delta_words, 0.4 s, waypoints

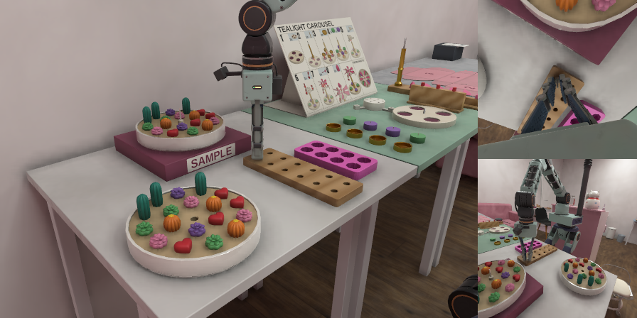R 37 336 794, 0 100 -1, 6 1 100, 13. Camera 377, -1 41 91, 100 2 0

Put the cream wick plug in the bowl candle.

R left 1 up 18 near 3 close 4
